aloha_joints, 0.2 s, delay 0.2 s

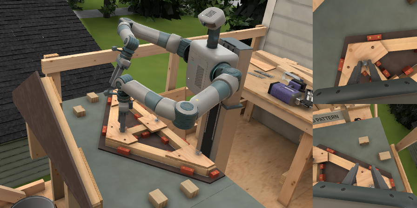R joints 103 46 -93 128 -104 83 91, 577 -183 162, 42 4 -91, -11 -99 -10, 48. L joints 85 32 -81 97 -94 97 46, 626 152 72, 0 0 -100, -32 -95 0, 26. Torso joints 680. Base. Camera 1085 1395 977, -40 -77 -49, -91 41 9
[1.480, 0.562, -1.414, 1.696, -1.634, 1.685, 0.798, 0.20, 1.799, 0.799, -1.630, 2.236, -1.814, 1.453, 1.588, 0.38, 0.680, 0.000, 0.000, 0.000]

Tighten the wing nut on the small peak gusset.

[1.486, 0.569, -1.425, 1.706, -1.630, 1.677, 0.158, 0.20, 1.798, 0.799, -1.631, 2.236, -1.815, 1.452, 1.588, 0.38, 0.680, 0.000, 0.000, 0.000]
